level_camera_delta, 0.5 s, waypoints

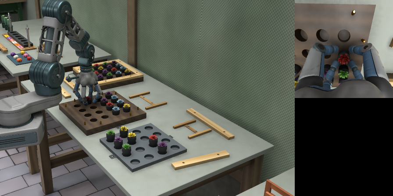R -291 850 1807, 0 100 0, 18 0 98, 49, tips 0 -34 157, 33 0 158, 0 34 157, -34 0 157. Base. Camera 894, 1 42 91, 100 -1 0

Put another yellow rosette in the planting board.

R501476498500500500506t500497500i504500500m500503500r496500500
